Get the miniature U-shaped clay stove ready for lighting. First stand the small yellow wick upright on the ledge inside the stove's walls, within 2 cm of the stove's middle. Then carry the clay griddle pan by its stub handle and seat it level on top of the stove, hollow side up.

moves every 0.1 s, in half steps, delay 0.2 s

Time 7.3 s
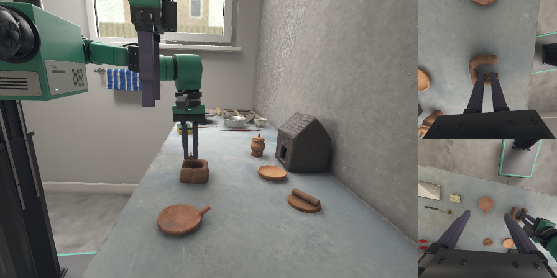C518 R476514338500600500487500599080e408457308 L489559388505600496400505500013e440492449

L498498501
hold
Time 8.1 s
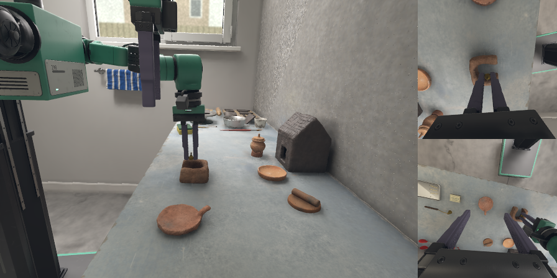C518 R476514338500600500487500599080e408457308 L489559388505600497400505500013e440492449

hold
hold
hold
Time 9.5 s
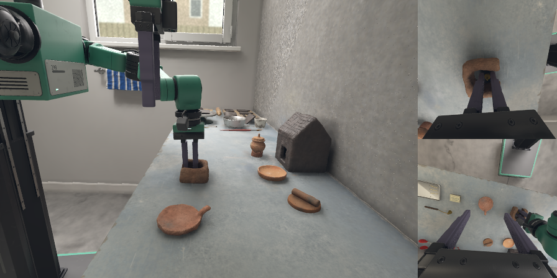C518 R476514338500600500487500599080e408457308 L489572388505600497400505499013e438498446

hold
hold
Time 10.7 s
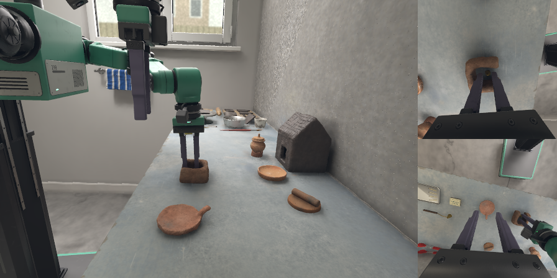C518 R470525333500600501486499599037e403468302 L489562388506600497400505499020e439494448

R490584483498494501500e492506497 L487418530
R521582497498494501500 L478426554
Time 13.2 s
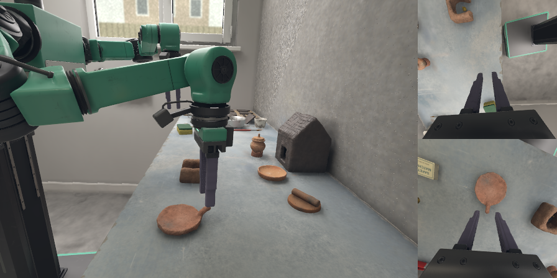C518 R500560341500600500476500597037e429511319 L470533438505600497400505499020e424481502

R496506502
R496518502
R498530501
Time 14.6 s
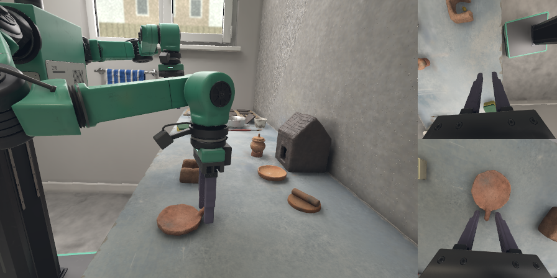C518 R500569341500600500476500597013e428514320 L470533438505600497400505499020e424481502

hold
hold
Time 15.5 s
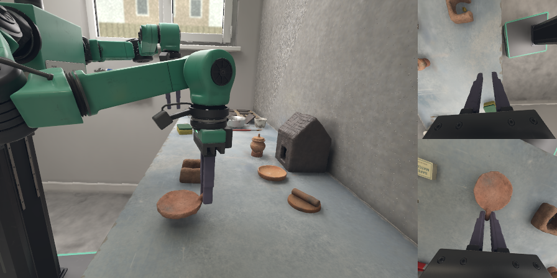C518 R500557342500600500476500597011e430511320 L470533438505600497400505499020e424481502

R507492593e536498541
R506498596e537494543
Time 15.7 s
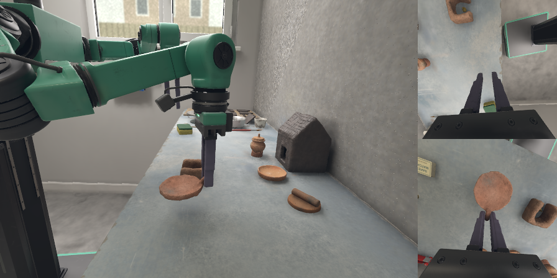C518 R500553351500600500476500597011e434510323 L470532438505600497400505499020e424480502

R505498594e534494546
R507498593
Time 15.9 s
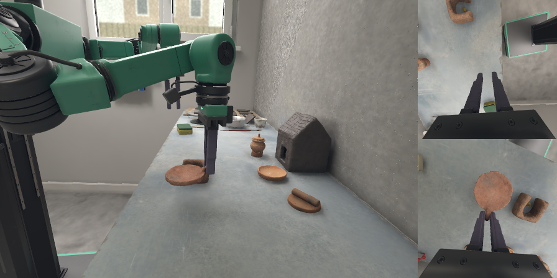C518 R501553361500600500476500597011e438509328 L470533438505600497400505499020e424481502

R507498593
R505502583
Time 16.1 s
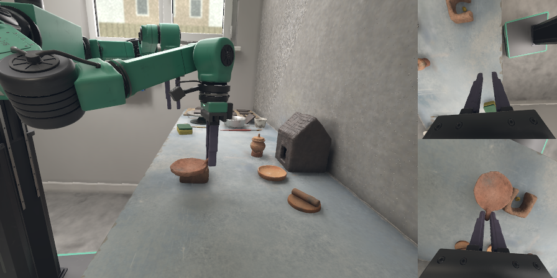C518 R503553374500600500476500597011e442509334 L470533438505600497400505499020e424480502

R504506568
R501512546
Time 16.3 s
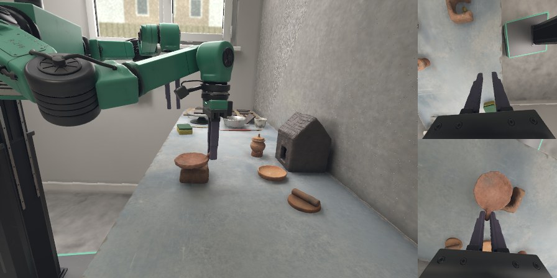C518 R503553382500600500476500597011e445510341 L470533438505600497400505499020e424480502

R499512522
R499508507
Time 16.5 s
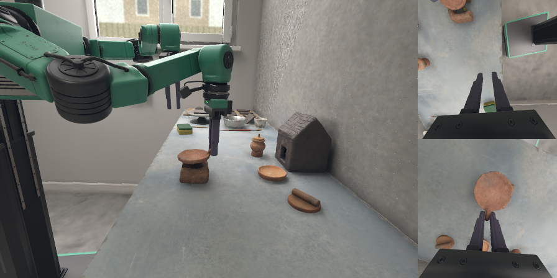C518 R504554388500600500476500597011e446510345 L470533439505600497400505499020e424480502

hold
R497498499
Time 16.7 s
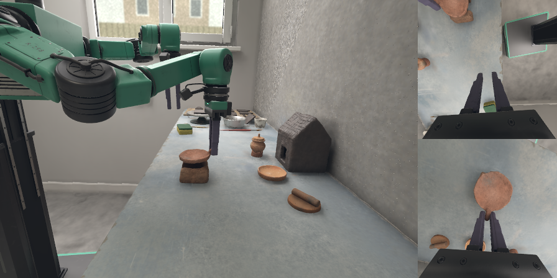C518 R504556390500600500476500597011e446510345 L470533438505600497400505499020e424480502

hold
hold
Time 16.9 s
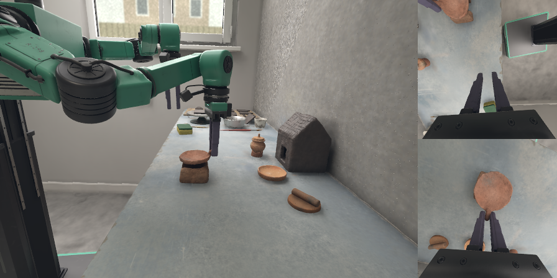C518 R504556390500600500476500597011e446510345 L470533438505600497400505499020e424480502

hold
R498504496497500503500
R498508496496500506500
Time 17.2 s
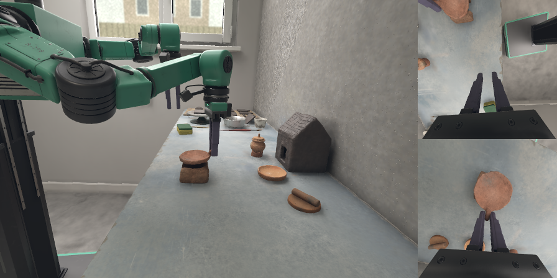C518 R504556390500600500476500597011e446511345 L470533438505600497400505499020e424480502

R498510496497500508500
R498510496497500508500
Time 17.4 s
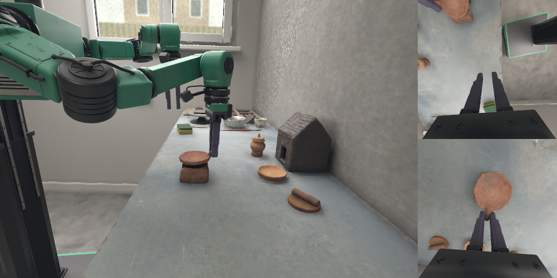C518 R504557390498600499475501597011e446510347 L470533438505600497400505499020e424480502

R498508496
R497506499
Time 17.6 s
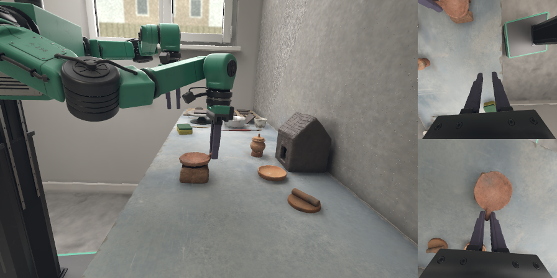C518 R504559389494600498475501597011e447510348 L470533438505600497400505499020e424480502

hold
hold
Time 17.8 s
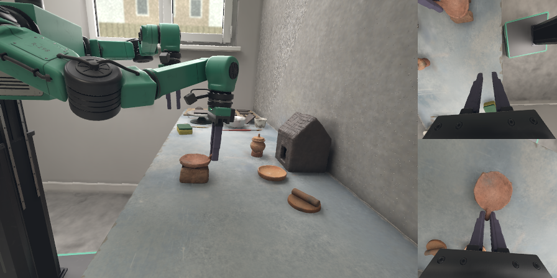C518 R504560389494600497475501597011e447510349 L470533438505600497400505499020e424480502

R497498499
hold
hold
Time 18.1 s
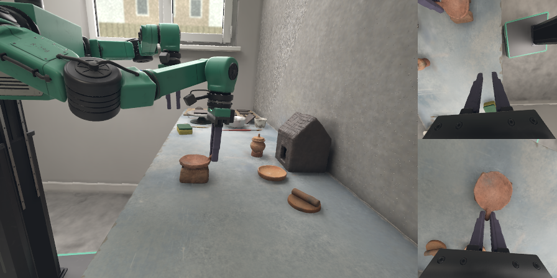C518 R504560389494600497475501597011e447510349 L470533438505600497400505499020e424480502

hold
R497498499
hold
hold
R497498499500500500525
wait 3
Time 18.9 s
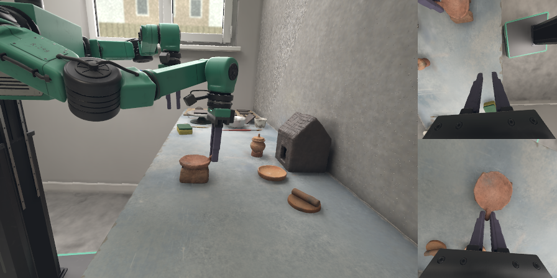C518 R504560389494600497475501597011e447510348 L470533438505600497400505499020e424480502

hold
hold
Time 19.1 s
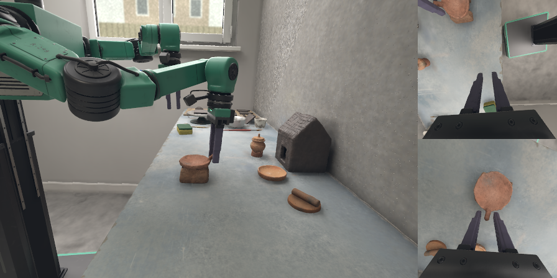C518 R504560389494600497475501597036e447510348 L470533438505600497400505499020e424480502

R497490499
R497478499
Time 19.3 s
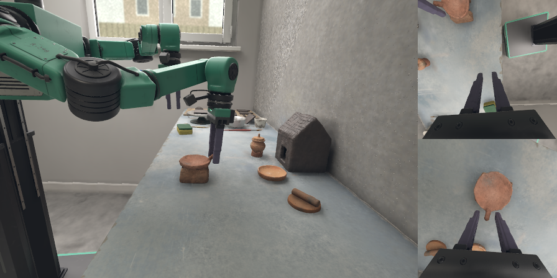C518 R504560389494600497475501597036e447510348 L470533438505600497400505499020e424480502

R496456500e510476498
R491434500e517456490
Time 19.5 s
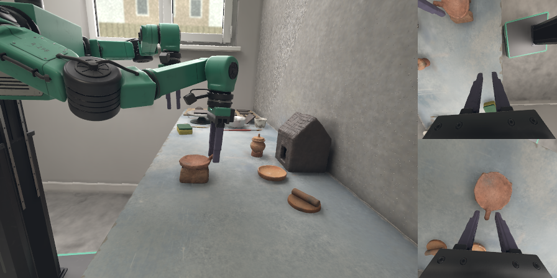C518 R504558389494600497475501597036e447509348 L470533438505600497400505499020e424480502

R481420502e514444478
R469418503e510442474
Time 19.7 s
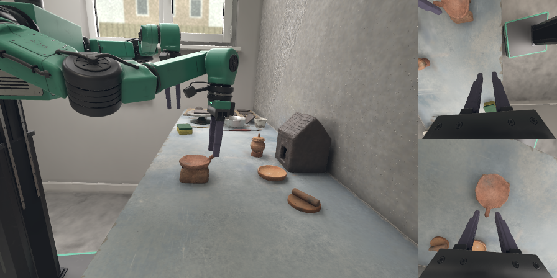C518 R504551389494600497475501597036e448505347 L470533438505600497400505499020e424480502

R465430505e504448474
R470450502e503458483
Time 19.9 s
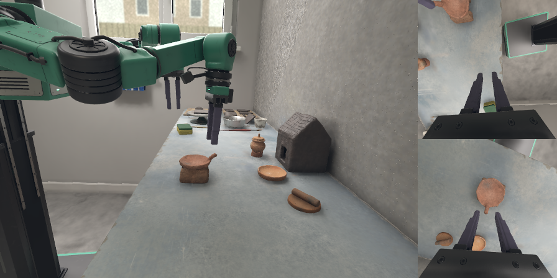C518 R501542390495600497475502597036e449499343 L470533438505600497400505499020e424481502

R481470502e504472494
hold
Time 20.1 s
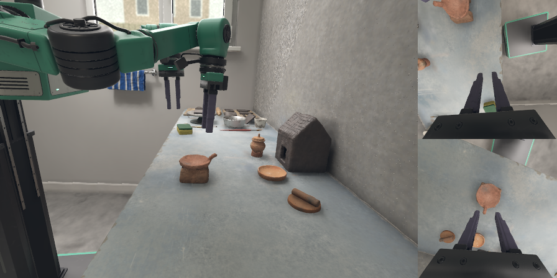C518 R498536390495600497475502597036e449494340 L469533438505600497400505499020e424481502

R498496501501500502500
R497498499
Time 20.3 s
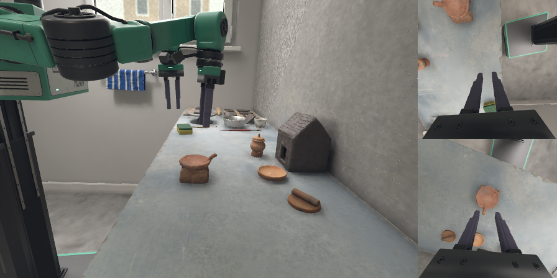C518 R497535390494600497475501597036e449493340 L469533438505600497400505499020e424481502

hold
hold
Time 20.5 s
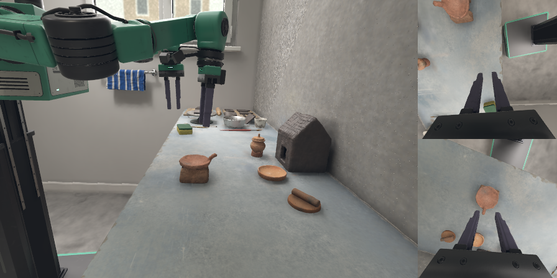C518 R497535390494600497475501597036e449493340 L470533438505600497400505499020e424481502

hold
hold
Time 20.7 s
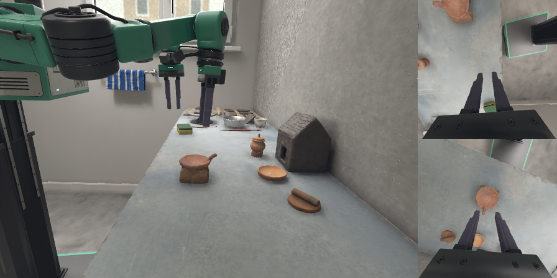C518 R497535390494600497475501597036e449493340 L470533438505600497400505499020e424481502

hold
hold
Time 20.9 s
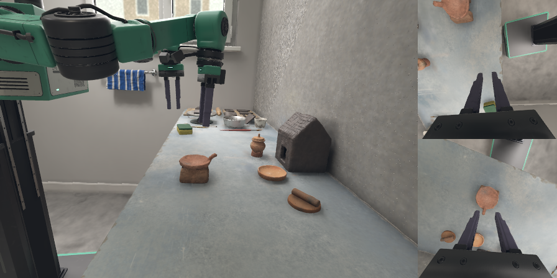C518 R497535390494600497475501597036e449493340 L470533438505600497400505499020e424481502

hold
hold
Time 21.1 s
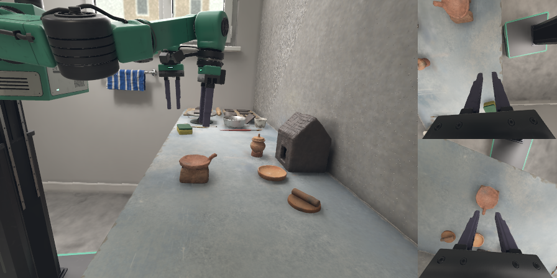C518 R497535390494600497475501597036e449493340 L470533438505600497400505499020e424481502

hold
hold
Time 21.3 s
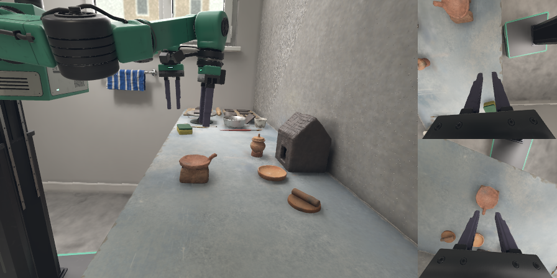C518 R497535390494600497475501597036e449493340 L470533438505600497400505499020e424481502

done
